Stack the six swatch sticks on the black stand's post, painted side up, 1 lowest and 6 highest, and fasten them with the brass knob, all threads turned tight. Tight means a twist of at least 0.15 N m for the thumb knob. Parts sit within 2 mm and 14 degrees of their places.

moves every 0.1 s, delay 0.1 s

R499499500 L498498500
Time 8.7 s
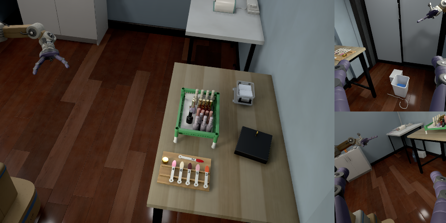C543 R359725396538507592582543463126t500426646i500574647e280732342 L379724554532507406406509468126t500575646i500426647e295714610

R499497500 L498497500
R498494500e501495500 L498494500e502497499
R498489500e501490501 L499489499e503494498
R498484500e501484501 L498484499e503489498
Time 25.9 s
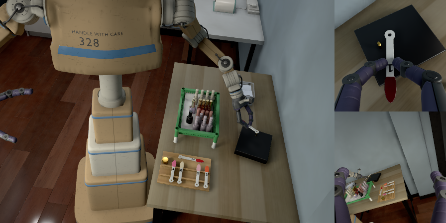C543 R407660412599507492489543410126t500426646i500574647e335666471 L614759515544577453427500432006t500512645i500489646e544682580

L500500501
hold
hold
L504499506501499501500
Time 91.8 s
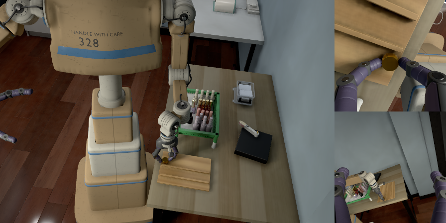C543 R407660412599507492489543410126t500426646i500574647e335667472 L517773467500600500403500475025t500521646i500479647e526703530

Lt500493497i500512495
Lt500488495i500519492
Lt500486495i500519493
L501497501
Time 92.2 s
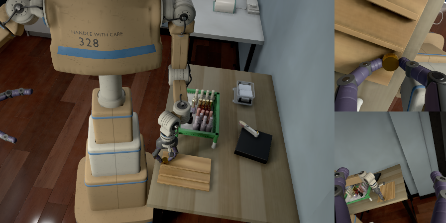C543 R407660412599507492489543410126t500426646i500574647e335667472 L517773467500600500403500475022t500520646i500481646e526703530

L501489500
L502481500500498500500i500519493
L510472498499485500500
L522467496497471500500
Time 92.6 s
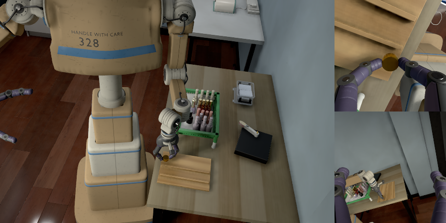C543 R407660412599507492490543410126t500426646i500574647e335667472 L517767467500600500404500471022t500520646i500481646e522703530

L539474495494464500500
L554485494491463500500
L560492495489463500500
L562495497488462499500
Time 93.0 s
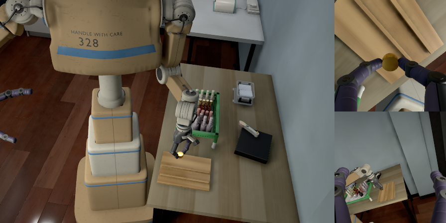C543 R407660412599507492489543410126t500426646i500574647e335667472 L535758465501599490431494428022t500520646i500481646e515703532

L562496500487463498500
L563495504487463497500e514500515
L561495508489464498500e507500509
L561495512491463498500e505500500
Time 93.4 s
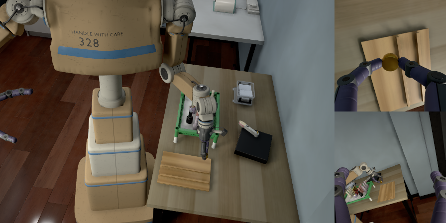C543 R407660412599507492489543410126t500426646i500574647e335667472 L561757465513596477478480405022t500520646i500481646e519703537

L562495516492463499500e507501492
L561495520494463501500e512501485
L559495524497463504500
L558495528498463506500
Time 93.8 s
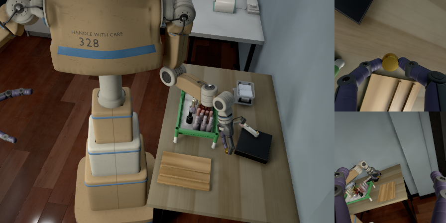C543 R407660412599507492489543410126t500426646i500574647e335667471 L586756473524595477530471409022t500520646i500481646e520704532

L555496531500464507500
L552495534501464509500
L552495539502462511500e551489484
L548495539502463512500e555483485
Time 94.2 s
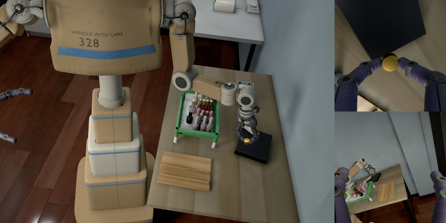C543 R407660412599507492489543410126t500426646i500574647e335667472 L609754488520597489575477438022t500520646i500481646e534702524

L541496536503464512500e555479488
L534497533503463512500e553474488
L525498526502462510500e546471484
L516499518502465508500e538470481
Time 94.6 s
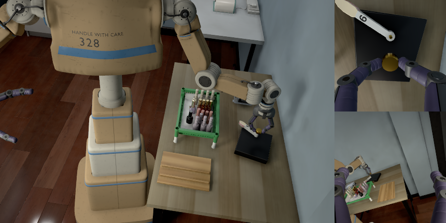C543 R407660412599507492489543410126t500426646i500574647e335667472 L624754503505600498599495487022t500520646i500481646e556694519

L506499510502479504500e522480487
hold
L499498501
hold
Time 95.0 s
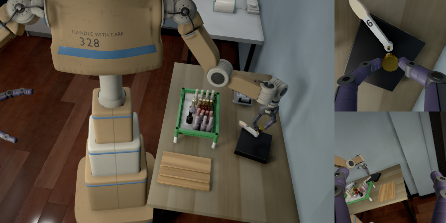C543 R407660412599507492489543410126t500426646i500574647e335667472 L627754507500600500599500513022t500520646i500481646e566686514

hold
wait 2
L498498501
hold
hold
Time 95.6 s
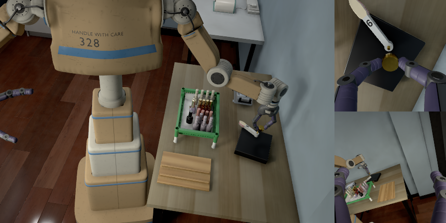C543 R407660412599507492489543410126t500426646i500574647e335667472 L627754506500600500599500513022t500520646i500481646e566686514

hold
L498504505
L497510510
L498511508
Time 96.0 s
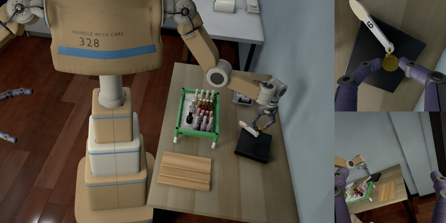C543 R407660412599507492489543410126t500426646i500574647e335667472 L626756508500600500599500513022t500520646i500481646e566686514

L499508504
L500505501
L500503500
L500502500
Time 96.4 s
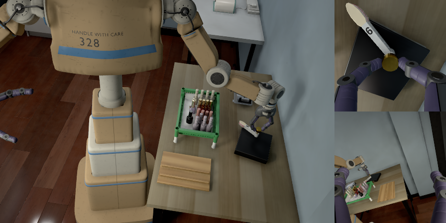C543 R407660412599507492489543410126t500426646i500574647e335667472 L626760509500600500599500513022t500520646i500481646e565686514

L499502501
L499501501
hold
hold
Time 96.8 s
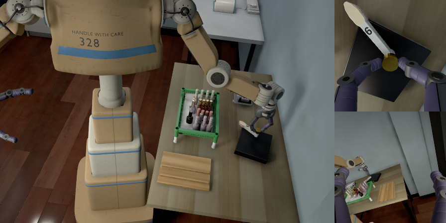C543 R407660412599507492489543410126t500426646i500574647e335667472 L626761509500600500599500513022t500520646i500481646e565686513

hold
L500501501
L499502501499504500500
L500501501499524500500
L500499500500546500500
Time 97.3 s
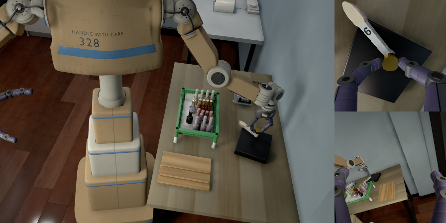C543 R407660412599507492489543410126t500426646i500574647e335667472 L626762509500600500599500511022t500520646i500481646e565686513

L499499500500557500500
L499499501500559500500
L499499501499559499500
L499499501499559499500
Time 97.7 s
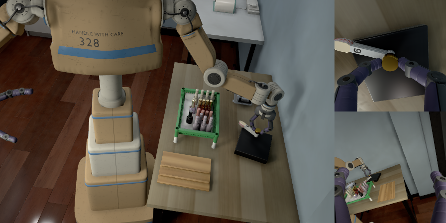C543 R407660413599507492489543410126t500426646i500574647e335666471 L626762509500600501580501440022t500519646i500481646e563689518

L499499501499559500500
L499499500499559500500
L500499501499559500500
L500499501499559500500
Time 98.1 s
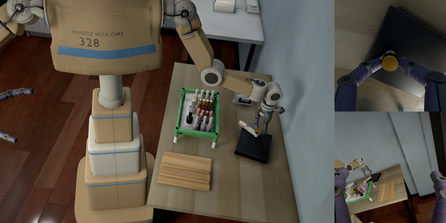C543 R407660413599507492489543410126t500426646i500574647e335666471 L626762509500600500505500400022t500519646i500481646e561692522

L499499501499559500500e505499511
L499499500499560500500
L500499501499559500500
L500499501499559500500
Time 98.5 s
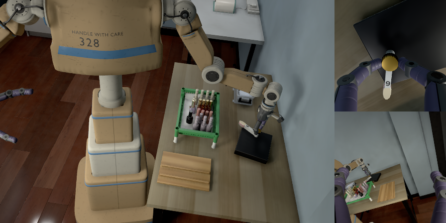C543 R407660412599507492489543410126t500426646i500574647e335667471 L626762509500600500427500432022t500519646i500481647e562691526

L499499500499559500500
L500499500499559500500
L500499501499559500500
L500499500499560500500
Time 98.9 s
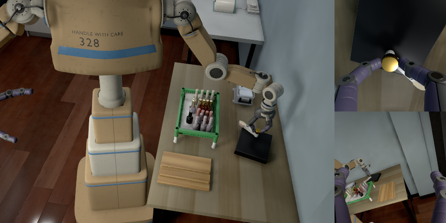C543 R407660413599507492489543410126t500426646i500574647e335667471 L626762509500600500401500512022t500519646i500481646e566689530

L500499500500560500500
L500499500500558500500
L499499500499559500500
L499499501499559500500
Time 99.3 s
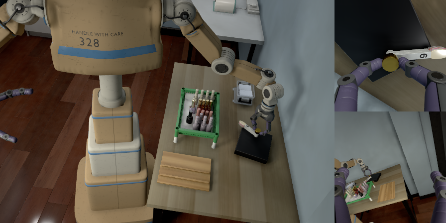C543 R407660413599507492489543410126t500426646i500574647e335666471 L626762509500600500446500584022t500520646i500482646e573683533

L499499501500559500500
L499499501500559500500
L499499500500559501500
L499499500500559500500
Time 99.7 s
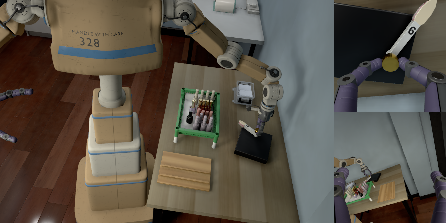C543 R407660412599507492489543410126t500426646i500574647e335666471 L626762509500600500530500595022t500520646i500482646e578677535

L500499501499559500500
L499499501499558500500
L499499500500558500500
L499499500500560499500
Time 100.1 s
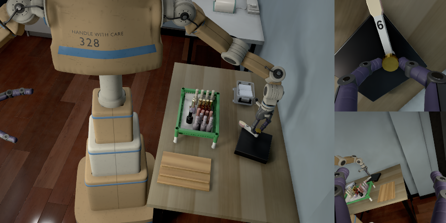C543 R407660412599507492489543410126t500426646i500574647e335667471 L626762509500600499592501540022t500520646i500482646e582672535

L500499501500560500500e502496497
L499499501500556500500
L499499500500534500500
L499499501499513500500
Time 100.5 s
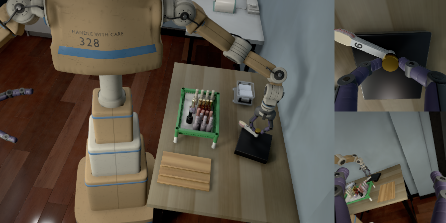C543 R407660412599507492489543410126t500426646i500574647e335667471 L626762509500600500590500456022t500520646i500482646e584670534

hold
hold
L499499500500498500500t500490496i500514495
L499499500500497500500t500497499i500505499
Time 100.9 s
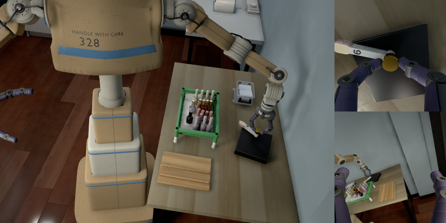C543 R407660413599507492489543410126t500426646i500574647e335667471 L626762509499600499584500446022t500520646i500481646e584669534

L499499500500496500500t500501500i500499500
L499499501500495500500t500503500i500497500
L499499501500489499500t500505500i500496500
L499499501500480499500t500507500i500493500
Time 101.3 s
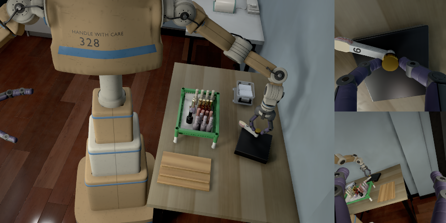C543 R407660413599507492489543410126t500426646i500574647e335667471 L626762509499600499587500451026t500522646i500479647e584669534

L499498501500464500500t500504500i500495500
L499498500500449500500
L499498500500443500500
L500498501501442500500
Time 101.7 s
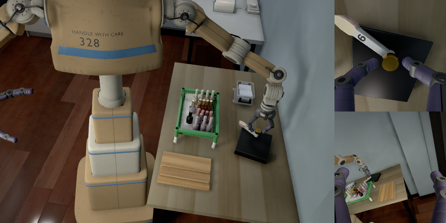C543 R407660413599507492489543410126t500426646i500574647e335667471 L626762509500600500600500499037t500527646i500473647e583671535

L499498501500441500500
L499498500500442500500e491511501
L499499501500442500500
L499499501500442500500
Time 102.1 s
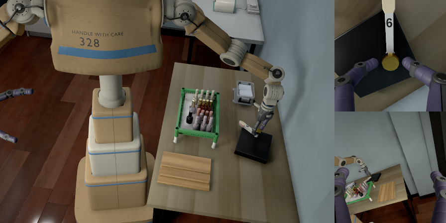C543 R407660412599507492489543410126t500426646i500574647e335666471 L626762509500600500565500576037t500527646i500473647e580675535

L499498501500442499500
L499498501500441499500
L499499501500442500500
L499499500500442500500e485515494
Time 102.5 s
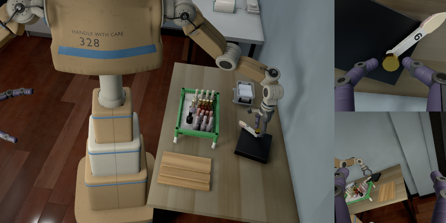C543 R407660412599507492489543410126t500426646i500574647e335666471 L626762509500600500485500599037t500527646i500473647e576680535

L499499500500441500500
L499499501500440499500
L499498501500442499500
L499498500500441499500
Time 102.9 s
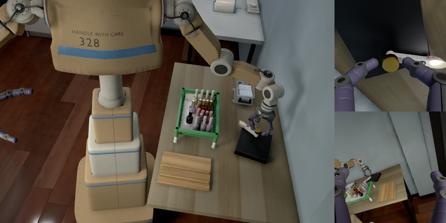C543 R407660412599507492489543410126t500426646i500574647e335666471 L626762509500600500415500553037t500527646i500473647e570686532

L500499501500441500500
L500499501500443500500
L500499501500442499500
L499499500501442499500
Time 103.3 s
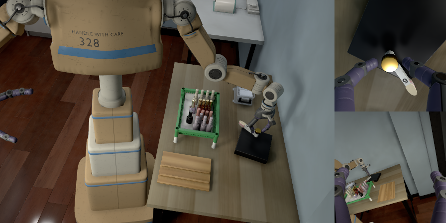C543 R407660412599507492489543410126t500426646i500574647e335666471 L626762509499600500405499468037t500527646i500473647e564690528

L499498500501443499500
L500498501500442499500
L500499501500441500500
L500499500500441500500
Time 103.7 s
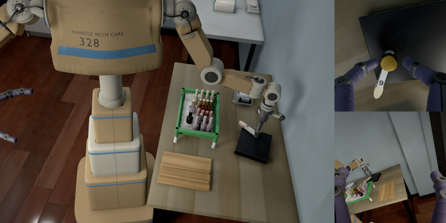C543 R407660412599507492489543410126t500426646i500574647e335666472 L626762509500600500462500408037t500527646i500473647e560692524

L500499501501441500500
L500499501501441500500e502497492
L500498501501441500500
L500498501500441500500
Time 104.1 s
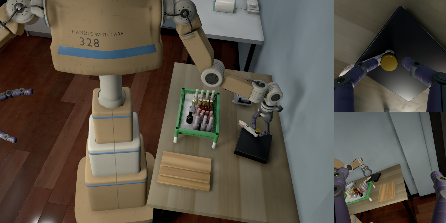C543 R407660412599507492489543410126t500426646i500574647e335667472 L626762509500600500546500411037t500527646i500473647e561691520

L499499501500441500500
L499499501500442500500
L500498501501441500500
L501498501501446500500
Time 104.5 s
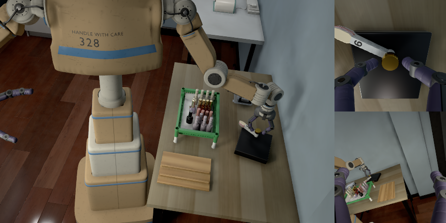C543 R407660412599507492489543410126t500426646i500574647e335667472 L626762509500600499598500478037t500527646i500473647e564688515

L499498501501465500500e510486486
L499498501500487500500
L499499501
hold
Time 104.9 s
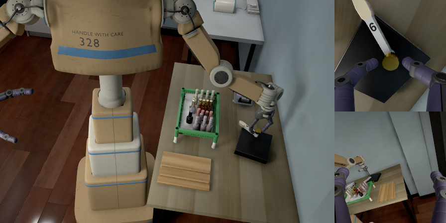C543 R407660412599507492489543410126t500426646i500574647e335666472 L626762509501600500595499530037t500527646i500473647e567683510

Lt500496500i500505500
L499498501
Lt500496500i500505500
Lt500496500i500505500
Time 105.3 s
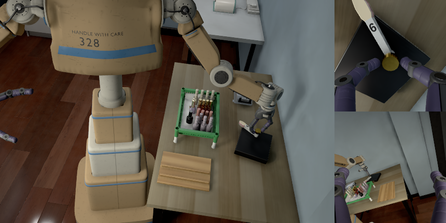C543 R407660412599507492489543410126t500426646i500574647e335666472 L626762509500600500595500530030t500524646i500477647e567683510

L500498502500504500500t500496500i500505500
L500498502500523500500t500496500i500505500
L499499501500544500500t500499500i500502499
L499499501500555500500t500496498i500510496
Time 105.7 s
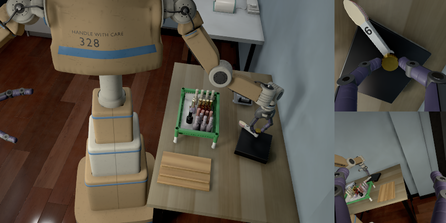C543 R407660412599507492489543410126t500426646i500574647e335666472 L626762509500600500600500507024t500521646i500480647e567684511

L499499501500556500500t500490496i500517493
L499499501500557500500t500487495i500520492
L500499501499557500500
L500498501499557500500
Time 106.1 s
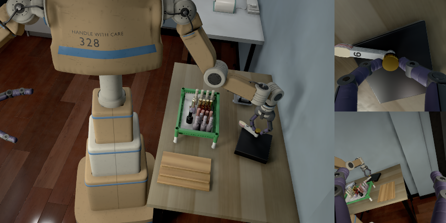C543 R407660413599507492489543410126t500426646i500574647e335666472 L626762509500600501572501431022t500520645i500482646e563689516

L499498501499558500500
L499499501500556500500
L499498501500556500500
L499498501499557500500
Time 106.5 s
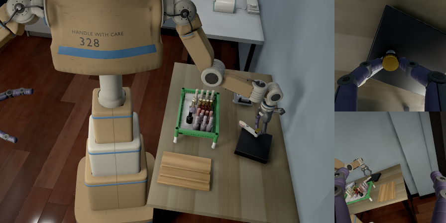C543 R407660412599507492489543410126t500426646i500574647e335666472 L626762509500600501496501400022t500520645i500482646e561691521

L499499501499556500500
L499498501499557500500
L499498500499556501500e507497510
L499499500500556501500
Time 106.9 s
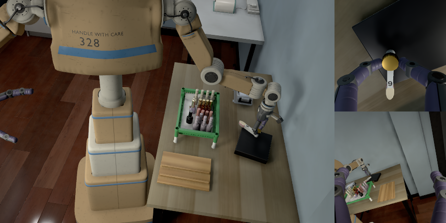C543 R407660412599507492489543410126t500426646i500574647e335666472 L626762509500600501423500436022t500520645i500481646e561692525

L499498501499558500500
L499498501499557500500
L499499501499557501500
L499498501500557501500
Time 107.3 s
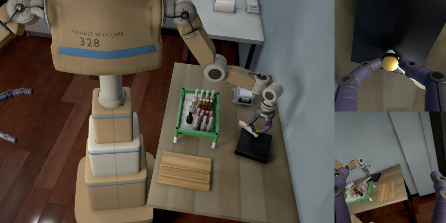C543 R407660412599507492489543410126t500426646i500574647e335667471 L626762509500600501401500515022t500520645i500481646e564690529

L499498500500557501500
L499498501499557501500
L499498501499556501500
L499498501500556501500
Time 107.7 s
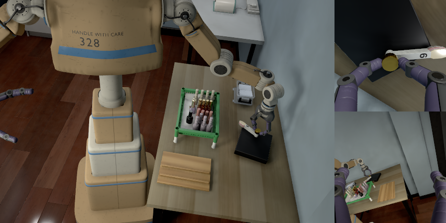C543 R407660413599507492489543410126t500426646i500574647e335667471 L626762509500600500445500583022t500520645i500481646e570686532

L499498501500557500500
L499498501499556500500
L499498501499558501500
L499498501500557501500
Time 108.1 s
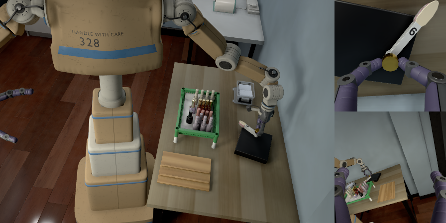C543 R407660412599507492489543410126t500426646i500574647e335667471 L626762509500600500526500596022t500520645i500481646e576680535

L499498501500556500500
L499498501500557500500
L499498501500557500500
L499498501500556500500
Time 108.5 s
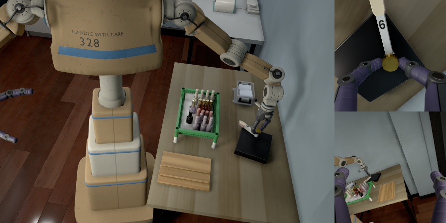C543 R407660412599507492489543410126t500426646i500574647e335667472 L626762509500600501589500545022t500520645i500481646e581674535

L499499501500558500500e504494497
L499499501500557501500
L499498501500553500500
L499498501499534500500
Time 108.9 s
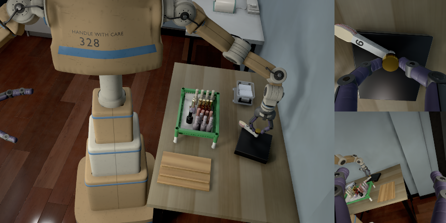C543 R407660413599507492489543410126t500426646i500574647e335666472 L626762509499600501593501464022t500520645i500482646e583671533

hold
L499498501500502500500
hold
Lt500491497i500514495
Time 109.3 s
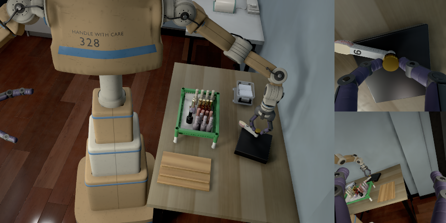C543 R407660412599507492489543410126t500426646i500574647e335666472 L626762509499600501584501446022t500520645i500482646e584670534

L500498501500498500500t500497499i500505499
L500498501500496500500t500501500i500499500
L499499500500496499500t500503500i500497500
L499499500500495499500t500505500i500495500
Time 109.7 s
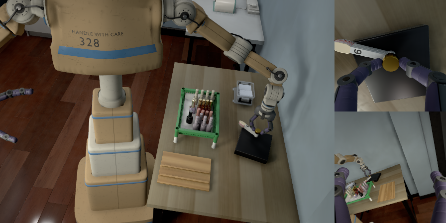C543 R407660412599507492489543410126t500426646i500574647e335666472 L626762509499600501586501448025t500522646i500480647e584669533

L499498500499489500500t500506500i500493500
L500498501499480500500t500503500
L499498501500464500500i500497500e496507502
L499498501500450499500
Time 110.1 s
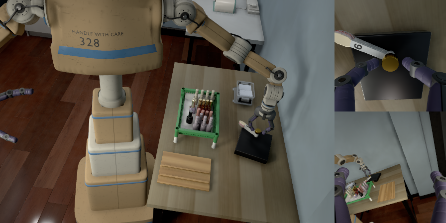C543 R407660412599507492489543410126t500426646i500574647e335666472 L626762509500600500595500469037t500527646i500474647e584670534

L499498501500444499500
L499498501500443500500
L499498501500441500500
L499499500500442500500e490512500
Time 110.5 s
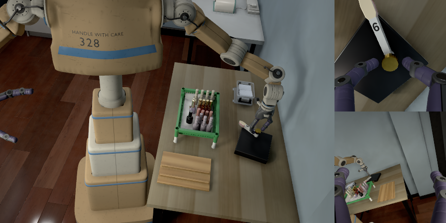C543 R407660413599507492489543410126t500426646i500574647e335667471 L626762509500600500587500548037t500527646i500474647e581674535

L499499500500441499500
L499499501500443499500
L500498501500442499500
L500498501499442500500
